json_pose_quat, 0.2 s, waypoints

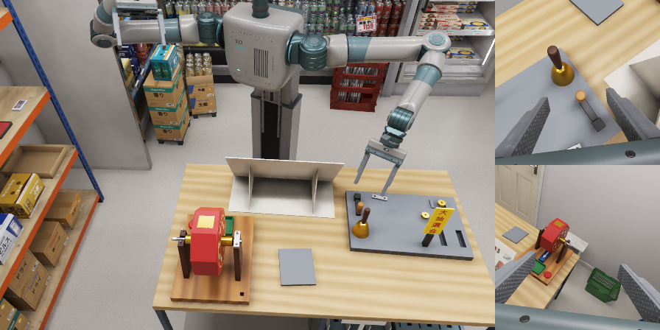R 510 -197 611, 66 56 -51, 72 -66 20, 128. L 355 600 166, 49 -8 -87, -9 -99 5, 88. Base. Camera 1337 666 1216, -60 -35 -72, -48 88 -3
{"right": {"position": [0.510, -0.197, 0.611], "rotation": [0.115, -0.773, -0.395, -0.483], "gripper": 0.128}, "left": {"position": [0.355, 0.600, 0.166], "rotation": [0.034, 0.966, -0.039, 0.254], "gripper": 0.088}, "base": [0.000, 0.000, 0.000]}

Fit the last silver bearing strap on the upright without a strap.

{"left": {"position": [0.318, 0.615, 0.141], "rotation": [0.015, 0.971, 0.007, 0.239]}}
